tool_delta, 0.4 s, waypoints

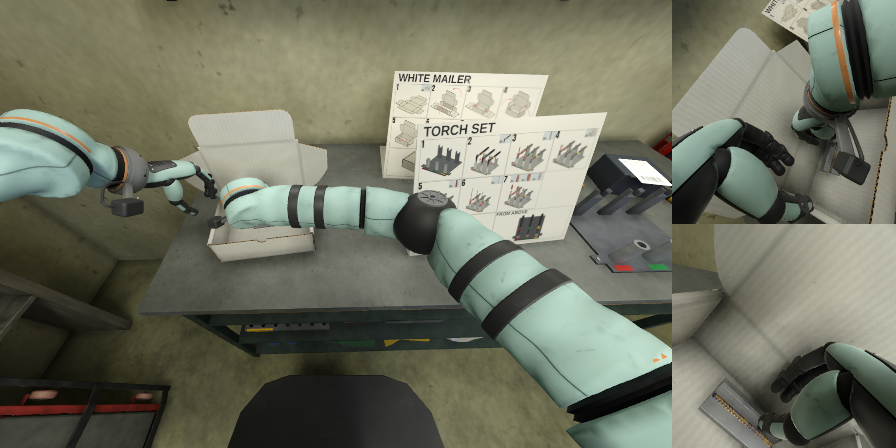R -180 429 394, -3 98 21, -13 -21 97, 21, tips 13 22 105, 19 55 105, 4 56 105. L -259 311 305, 4 100 8, -42 8 -90, 32, tips 13 -17 105, 18 -61 106, 3 -61 105. Base. Head 0 43. Camera 488, 0 78 63, 100 0 0

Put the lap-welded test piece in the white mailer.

R439460432501499507509t500496500i499505501m500505500 L500500500500500500499t500499500i500500500m500500500 B500500500
